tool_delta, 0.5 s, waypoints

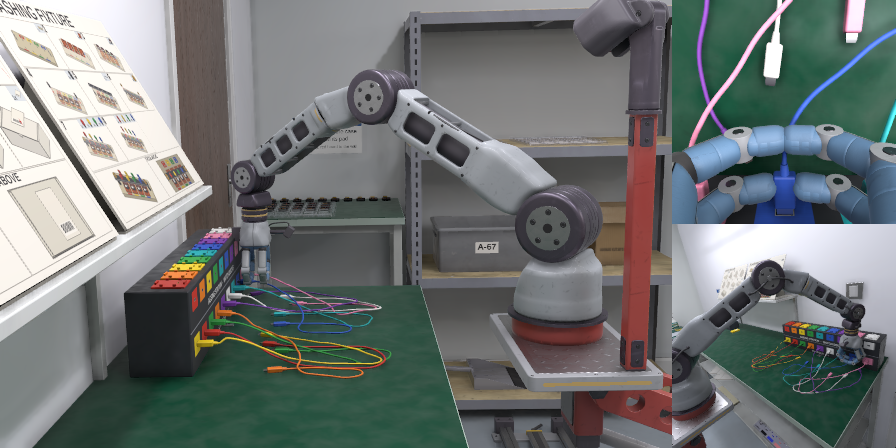R -193 438 1754, 0 100 0, -1 0 -100, 0, tips 19 -4 129, 18 6 129, -18 13 130, -18 -13 130. Base. Camera 476, 0 17 99, 100 2 0

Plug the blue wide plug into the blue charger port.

R489500500t500518487i500475479m500474481r500527480
